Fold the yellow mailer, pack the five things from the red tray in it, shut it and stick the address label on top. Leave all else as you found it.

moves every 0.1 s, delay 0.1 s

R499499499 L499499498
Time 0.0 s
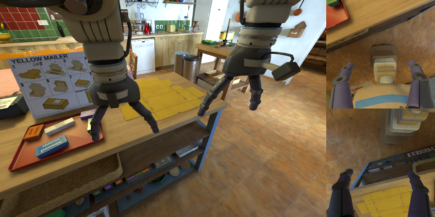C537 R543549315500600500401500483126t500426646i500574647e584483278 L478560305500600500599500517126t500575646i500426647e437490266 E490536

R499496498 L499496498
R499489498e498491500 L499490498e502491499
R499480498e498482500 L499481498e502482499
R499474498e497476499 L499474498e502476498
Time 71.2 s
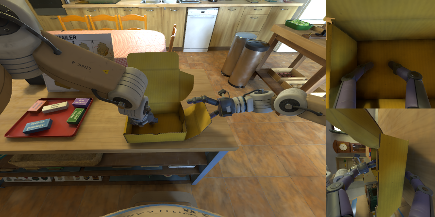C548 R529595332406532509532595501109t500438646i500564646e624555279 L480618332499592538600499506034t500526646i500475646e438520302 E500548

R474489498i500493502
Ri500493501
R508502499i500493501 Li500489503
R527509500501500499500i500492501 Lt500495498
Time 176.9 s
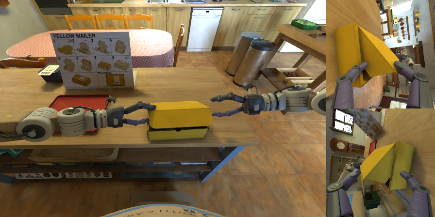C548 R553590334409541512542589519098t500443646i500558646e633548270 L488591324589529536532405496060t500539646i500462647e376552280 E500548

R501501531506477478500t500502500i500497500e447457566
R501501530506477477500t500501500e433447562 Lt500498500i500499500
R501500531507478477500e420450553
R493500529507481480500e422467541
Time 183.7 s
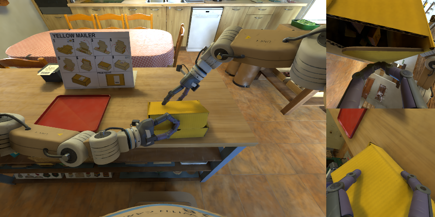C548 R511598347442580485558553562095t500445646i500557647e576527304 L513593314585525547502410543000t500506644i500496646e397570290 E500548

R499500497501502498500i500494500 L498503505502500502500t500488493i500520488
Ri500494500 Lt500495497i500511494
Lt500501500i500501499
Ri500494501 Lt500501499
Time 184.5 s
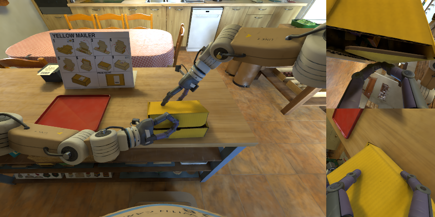C548 R510598347446584489561548563094t500445646i500556647e577525303 L512595314585525546506408539000t500507643i500497644e396570289 E500548

R500502494506497496500t500500501 L499514497505501503500t500485490i500524483
R500502495505497496500 L499512497505501502500t500509502i500493503
R500501495504498497500i500493500 L499507498504501502500t500510503i500492504
R500502495504498497500 L500503499504500502500t500510503
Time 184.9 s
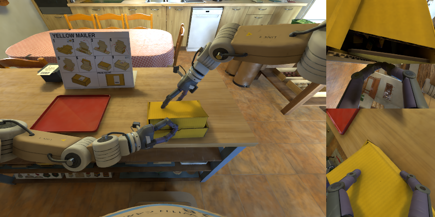C548 R510599346450587494561540568093t500444646i500554647e577523303 L512600313585525546510406533001t500511643i500494646e396574287 E500548

R500503495504498497500 L500501500504500502500i500497501
R500503495504498497500 L500501500503500502500t500505502i500499501
R500503495504498497500i500495501 L500500500t500508502i500499500
R500503495505498496500t500501500i500496501 L500500499501500500500t500496498i500515492
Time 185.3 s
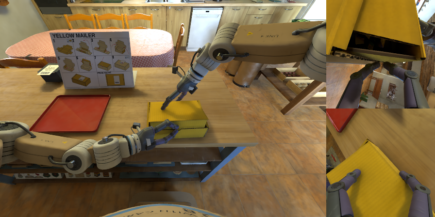C548 R510600346453588497561535572092t500444646i500553647e577522302 L512601312585525547513405529006t500515644i500491647e397575287 E500548

R500503495505498496500 L500500499t500484492i500530480
R500503496505498496500 L500499495501500501500t500476487i500537471
R500503496506499496500i500497500 L501498486501500502500i500530476e502501501
R499504496507499495500 L502501484503502507500i500529477
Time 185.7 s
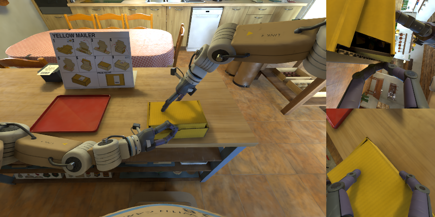C548 R510601345457590503561527575092t500444646i500553647e577520302 L512601310585526547514405527000t500511642i500501642e397575286 E500548

R499504496507500495500i500498500 L502506490507503515500i500530477
R499504496506500495500t500501500 L502510496510505521500
R499504496506500495500i500499500 L502512500511506525500
R499503497505500496500t500501500 L501510501509504521500t500484492i500524484
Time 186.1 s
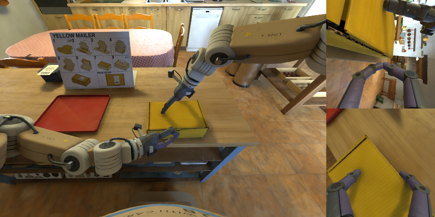C548 R510602345463592510562516577092t500445646i500553647e576518302 L513606308579542546540409514000t500511642i500501642e402569293 E500548

L500506501506502514500t500491496i500516491
Ri500499500 L500502499502501507500t500497499i500507496
R500502498 Lt500504501i500498501
Lt500507502i500494503
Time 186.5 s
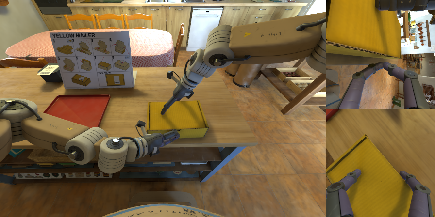C548 R510602345464592512562514577092t500445646i500554647e575517301 L513608309574549547552415508000t500513643i500500643e405564296 E500548

Rt500500501i500499500 Li500494502
Ri500500501 Lt500498499i500503498
Lt500484493i500521487
Lt500474486i500533475
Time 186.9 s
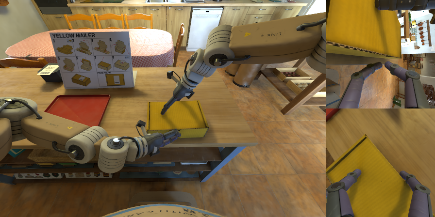C548 R510602345464592512562514577092t500445646i500554647e575518301 L513608309573549546552415508000t500515643i500499643e406563297 E500548

hold
Ri500500499 Lt500483491i500522483
Lt500490495i500514491
Lt500496498i500506496
Lt500503501i500497502
R504494500t500512500 L502499501t500507502i500491504
R510479505501502498500 L505499506
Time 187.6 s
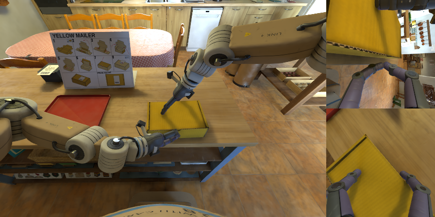C548 R510602345464592512562515577093t500445646i500555646e576517301 L513608309573549546552415508000t500515643i500500642e406563297 E500548

R523469512502508498500 L506499514t500498500i500502499
R538470516503515497500t500504499 L502499523t500484493i500521487
R549477518504521496500t500503500 L499499529t500474487i500534475e498486503
R554480520505524495500t500503500 L498499533i500528478e498486503
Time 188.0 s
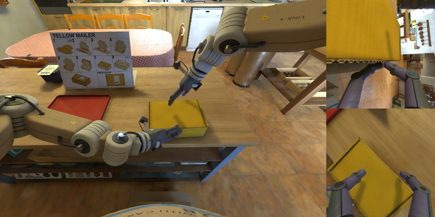C548 R522591351469593520573510568080t500458646i500554646e583510298 L514608316574549546552415508000t500513642i500502641e407559298 E500548

R555482521505524495500t500504500 L494488520t500486492i500519486e495484502
R556481521504525495500t500511500 L486470498t500492496i500511493e487474501
R544485516503520496500t500511500 L477457490t500499499i500503498e478461498
R521492507502510498500t500511500 L469454502501499500500t500505502i500494503e472458491
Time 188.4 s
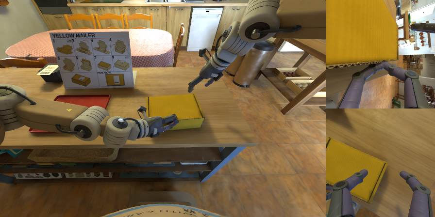C548 R544584360484593533592502539072t500466646i500554646e590506293 L510600321574549546552415508000t500513642i500502641e401548298 E500548

R505497501t500502500i500497501 L462462517501497498500t500506502i500492504e463467483
R499499499t500511497i500477500 L455476526500495497500t500506502i500487504e459485475
Rt500505500i500495500 L450486531500493495500t500504502i500484504e456501469
Ri500489500e498504503 L448494534501492494500i500485503e460508468
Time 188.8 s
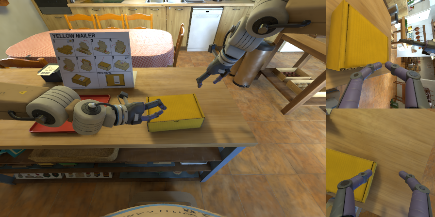C548 R548584361487593535594500534049t500477645i500543647e590506294 L494587329573547551549413510012t500520644i500491645e385541289 E500548

Rt500500501i500488499 L447498534502491494500t500500501i500491501
Ri500488499 L447499535502491494500i500497500
Ri500488500 L447498535502490494500t500499500
Ri500488500 L448499534502490494500t500499500
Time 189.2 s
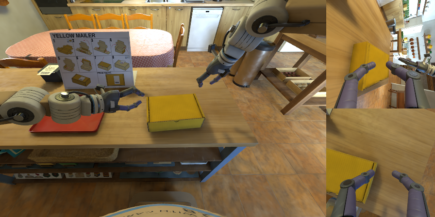C548 R547584361487593535594500535037t500478646i500532646e591507294 L472586344569539560539409514023t500520646i500481647e373544276 E500548

Rt500511497i500485497 L449499534502490494500t500499500i500501500
Rt500500501i500496500 L448498535502490494500t500499500
Rt500505498i500490497 L449498535502491494500t500499500i500501500
Rt500495501i500502501 L448498535502490494500i500501500e497502495
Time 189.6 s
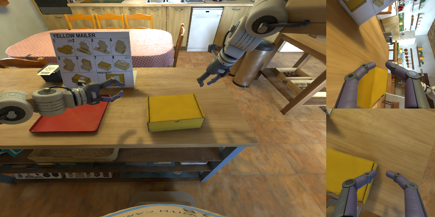C548 R547584361487593535594500535019t500484645i500520645e591507294 L453586357564533569530406517021t500519646i500481647e369546270 E500548

Rt500496501i500502501 L448499535501490494500t500499500i500501500e500501500
Ri500504502 L449498534501490494500
L449499534502490494500
L449498534502490494500
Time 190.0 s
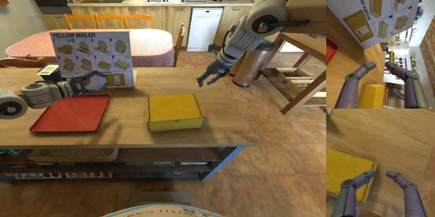C548 R547583361487593535594500535025t500479646i500521646e591506294 L428586374556526579518403519019t500518646i500482647e369548270 E500548

L457498529502491495500
L474498518501494497500
L490498507
L498498501
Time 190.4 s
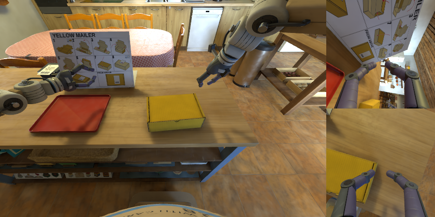C548 R548583361487593535594500535026t500478646i500521647e591506294 L412586385550521584511402518019t500518646i500482647e371550272 E500548

hold
hold
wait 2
R502499500 L502498499
L503497499
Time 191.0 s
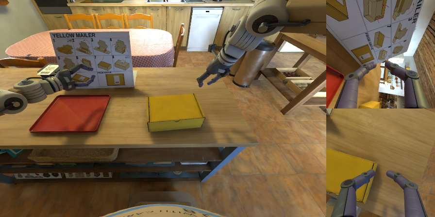C548 R548583361487593535594500535026t500478646i500521647e591506294 L412586385549521585511402518019t500518646i500482647e371550272 E500548

hold
hold
hold
B500502500
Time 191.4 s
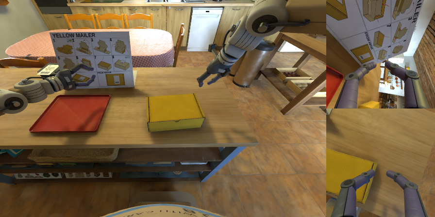C548 R548583361487593535594500535026t500478646i500521647e591506294 L412586385549521585511402518019t500518646i500482647e371550272 E500548

B499507499
B499515497
L499499498 B499524495
B498533493
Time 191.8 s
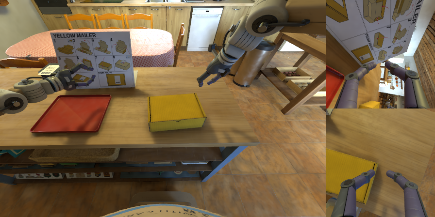C548 R547583361487593535594501535026t500478646i500521647e588506294 L412585385549521585511402518019t500518646i500482647e368550272 E500548

B498539492
B498547491
B497554489
B497558488
